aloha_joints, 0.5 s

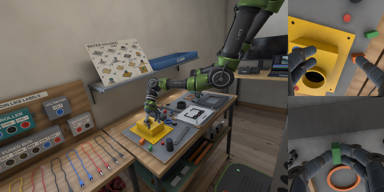R joints -5 22 48 -39 -78 -72, 562 -240 43, 0 3 -100, 3 100 3, 9, tips 0 -13 145, 12 13 146, -12 13 146. L joints 22 10 80 -39 -82 -99, 483 459 131, 0 0 -100, -17 98 0, 68, tips 0 43 145, 12 -42 147, -12 -42 147. Torso joints 815. Base. Camera -70 932 586, 74 -58 -35, -66 -74 -16
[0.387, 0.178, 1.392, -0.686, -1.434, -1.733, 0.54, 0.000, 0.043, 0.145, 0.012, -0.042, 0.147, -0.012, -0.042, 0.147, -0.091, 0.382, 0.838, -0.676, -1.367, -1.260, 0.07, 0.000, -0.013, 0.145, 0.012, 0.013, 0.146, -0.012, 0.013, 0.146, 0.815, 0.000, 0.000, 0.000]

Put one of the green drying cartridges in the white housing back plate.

[0.387, 0.177, 1.392, -0.686, -1.434, -1.733, 0.54, 0.000, 0.044, 0.145, 0.012, -0.042, 0.147, -0.012, -0.042, 0.147, -0.294, 0.103, 1.347, -0.651, -1.345, -1.666, 0.00, 0.000, -0.002, 0.140, 0.012, 0.004, 0.142, -0.012, 0.004, 0.142, 0.815, 0.000, 0.000, 0.000]
